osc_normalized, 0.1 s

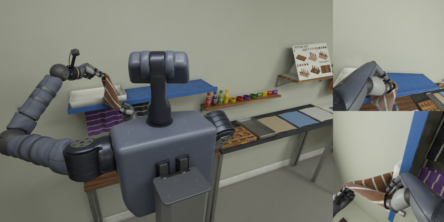R 616 54 1331, 11 81 57, 94 -27 19, 8, tips 15 30 124, 16 63 125, 7 44 75, -10 40 66, -21 39 60. L 594 112 1517, 13 -86 -50, -98 -3 -21, 0, tips 14 -41 124, 17 -52 126, 6 -45 63, -11 -43 56, -22 -42 51. Base. Camera -455 174 1816, 83 -32 -45, -37 -93 -1

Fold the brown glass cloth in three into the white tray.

[-0.003, 0.003, 0.031, 0.000, 0.000, 0.000, 0.83, 0.000, 0.000, 0.000, 0.000, 0.000, 0.000, 0.000, 0.000, 0.000, 0.000, 0.000, 0.000, 0.000, 0.000, 0.000, 0.000, 0.000, 0.000, 0.000, 0.000, 0.000, 1.00, 0.000, 0.000, 0.000, 0.000, 0.000, 0.000, 0.000, 0.000, 0.000, 0.000, 0.000, 0.000, 0.000, 0.000, 0.000, 0.000, 0.000, 0.000]
